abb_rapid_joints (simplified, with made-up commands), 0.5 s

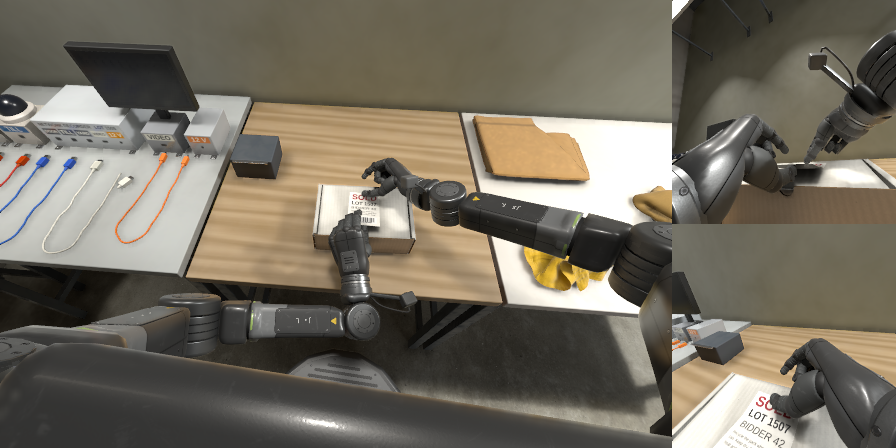R joints 64 32 -97 83 -22 -10 144, 547 2 896, 9 74 -67, 96 11 24, 19, tips 15 22 125, 15 69 125, 6 43 74, -10 40 66, -21 39 60. L joints 24 12 -85 87 -77 -94 126, 429 4 905, 94 -6 -34, -33 -42 -84, 10, tips 15 -28 124, 15 -63 126, 7 -43 73, -10 -40 65, -22 -39 59. Torso joints 369. Base. Head 8 57. Camera 62 9 1448, 54 8 -84, 14 -99 0
T_ROB_R: MoveAbsJ [63.5,32.4,-97.5,83.1,-21.7,-10.5,144.2], v10, fine, tool0;
T_ROB_R: g_MoveTo 19.5;
T_ROB_R: Set_thumb [14.6,21.7,124.9];
T_ROB_R: Set_index [15.2,68.9,125.3];
T_ROB_R: Set_middle [6.1,43.5,74.3];
T_ROB_R: Set_ring [-9.9,40.1,66.2];
T_ROB_R: Set_little [-21.2,38.9,59.9];
T_ROB_L: MoveAbsJ [24.5,12.1,-85.1,87.2,-77.5,-93.9,126.1], v10, fine, tool0;
T_ROB_L: g_MoveTo 10.2;
T_ROB_L: Set_thumb [14.8,-27.6,123.9];
T_ROB_L: Set_index [15.2,-63.0,125.6];
T_ROB_L: Set_middle [6.7,-42.6,72.7];
T_ROB_L: Set_ring [-9.8,-39.8,65.2];
T_ROB_L: Set_little [-21.7,-39.2,59.3];
Set_torso [369.0];
Set_base [0.0,0.0,0.0];
Set_head [8.1,56.9];

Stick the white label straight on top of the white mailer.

T_ROB_R: MoveAbsJ [63.0,32.4,-97.1,83.0,-22.1,-10.6,144.0], v10, fine, tool0;
T_ROB_R: g_MoveTo 19.1;
T_ROB_R: Set_thumb [10.6,22.7,124.3];
T_ROB_R: Set_index [15.2,68.4,125.4];
T_ROB_R: Set_middle [5.7,43.4,74.3];
T_ROB_R: Set_ring [-9.8,40.5,66.1];
T_ROB_R: Set_little [-20.9,39.3,59.7];
T_ROB_L: MoveAbsJ [24.2,12.0,-85.3,87.5,-77.7,-94.0,125.9], v10, fine, tool0;
T_ROB_L: g_MoveTo 10.0;
T_ROB_L: Set_thumb [18.7,-29.3,124.6];
T_ROB_L: Set_index [15.3,-63.5,125.5];
T_ROB_L: Set_middle [6.7,-43.7,74.0];
T_ROB_L: Set_ring [-9.8,-39.9,65.4];
T_ROB_L: Set_little [-21.5,-39.4,59.7];
Set_head [8.3,56.8];
